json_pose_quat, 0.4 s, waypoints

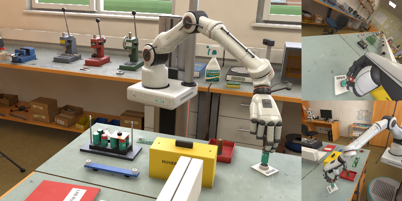R 419 715 104, 0 1 -100, 88 47 0, 16, tips 22 48 176, 34 83 178, 9 87 178, -15 61 80, -31 59 72. Base. Camera 1650 927 686, -81 -48 -33, -52 85 2
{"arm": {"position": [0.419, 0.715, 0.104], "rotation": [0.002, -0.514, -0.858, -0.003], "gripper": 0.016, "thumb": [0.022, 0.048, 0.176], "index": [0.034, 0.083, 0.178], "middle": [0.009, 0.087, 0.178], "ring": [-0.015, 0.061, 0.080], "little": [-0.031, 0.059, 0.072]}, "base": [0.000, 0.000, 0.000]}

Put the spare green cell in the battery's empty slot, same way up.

{"arm": {"position": [0.447, 0.622, 0.140], "rotation": [0.003, -0.683, -0.730, 0.000], "gripper": 0.001, "thumb": [0.023, 0.061, 0.172], "index": [0.033, 0.078, 0.176], "middle": [0.008, 0.079, 0.175], "ring": [-0.015, 0.061, 0.079], "little": [-0.030, 0.059, 0.073]}}
